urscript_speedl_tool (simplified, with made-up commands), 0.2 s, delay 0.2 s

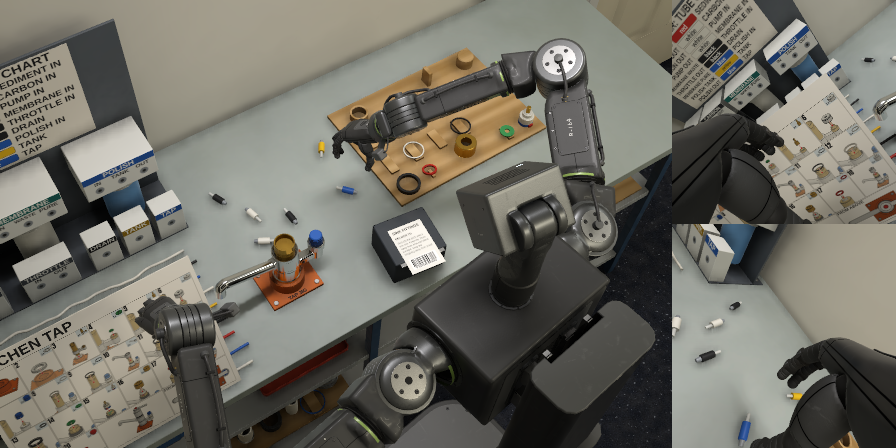R 44 1432 1106, -4 100 -7, -84 1 55, 58, tips 13 4 104, 20 75 106, 5 75 106, -8 34 56, -18 33 50. L -260 1296 641, 0 100 0, 65 0 -76, 81, tips 13 10 103, 18 -89 104, 3 -90 105, -11 -90 102, -24 -88 86. Base. Camera 1597, 0 83 55, 100 -1 0

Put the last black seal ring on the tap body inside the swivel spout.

right: speedl(in_tool([-0.262, -0.111, 0.051, 0.03, -0.06, -0.47]), a=5)
right: rq_move(73)
right: set_thumb([0.000, 0.000, 0.000])
right: set_index([0.000, 0.000, 0.000])
right: set_middle([0.000, 0.000, 0.000])
right: set_ring([0.000, 0.000, 0.000])
right: set_little([0.000, 0.000, 0.000])
left: speedl(in_tool([0.002, 0.001, -0.001, 0.00, 0.00, 0.00]), a=5)
left: rq_move(0)
left: set_thumb([0.000, 0.000, 0.000])
left: set_index([0.000, 0.000, 0.000])
left: set_middle([0.000, 0.000, 0.000])
left: set_ring([0.000, 0.000, 0.000])
left: set_little([0.000, 0.000, 0.000])
set_base([0.000, 0.000, 0.00])
